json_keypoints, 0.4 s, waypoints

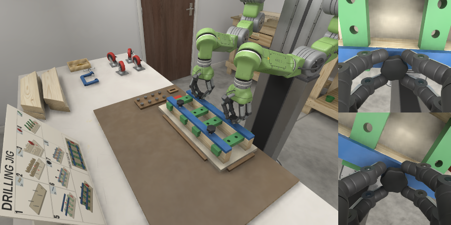R 464 -73 988, 0 0 -100, 47 -88 0, 18, tips 18 -18 147, 18 16 147, -18 15 147, -18 -17 147. L 464 137 988, -1 0 -100, 3 -100 0, 15, tips 18 16 145, 18 -16 145, -18 -16 145, -18 16 145. Base. Camera 997 521 1481, -40 -68 -61, -85 52 -1
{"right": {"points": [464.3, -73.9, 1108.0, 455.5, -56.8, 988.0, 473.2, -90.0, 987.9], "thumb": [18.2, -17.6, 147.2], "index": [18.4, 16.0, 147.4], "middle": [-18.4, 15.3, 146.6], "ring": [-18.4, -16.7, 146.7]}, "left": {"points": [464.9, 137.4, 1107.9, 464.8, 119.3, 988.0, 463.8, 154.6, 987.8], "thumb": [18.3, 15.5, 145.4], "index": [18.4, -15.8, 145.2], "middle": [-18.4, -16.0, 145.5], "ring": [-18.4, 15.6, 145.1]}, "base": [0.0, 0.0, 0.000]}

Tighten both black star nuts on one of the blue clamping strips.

{"right": {"points": [463.4, -73.2, 1108.0, 465.7, -63.1, 988.1, 461.5, -82.7, 988.0], "thumb": [18.3, 7.4, 135.0], "index": [18.4, -18.2, 128.5], "middle": [-18.4, -16.1, 129.5], "ring": [-18.4, 15.0, 129.6]}, "left": {"points": [464.9, 137.6, 1108.3, 458.1, 129.4, 988.3, 470.5, 145.1, 988.2], "thumb": [18.5, -6.6, 134.3], "index": [18.4, 16.0, 127.0], "middle": [-18.4, 16.5, 127.3], "ring": [-18.4, -16.4, 127.8]}, "base": [0.1, 0.1, 0.000]}
